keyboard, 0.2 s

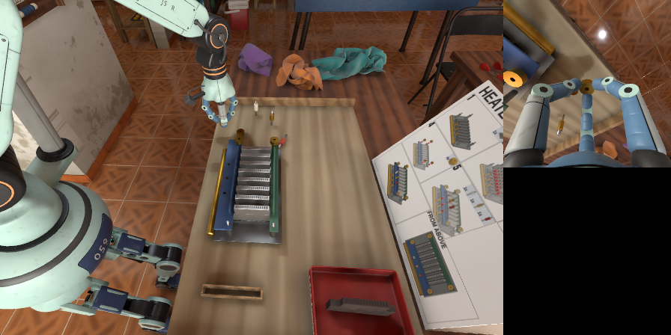R -102 485 588, 1 100 0, -23 0 97, 20, tips 0 -18 146, 16 8 146, -15 8 146. Base. Camera 566, -3 77 64, 100 3 0

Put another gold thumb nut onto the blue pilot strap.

> d3 r30 s26 q7 x15
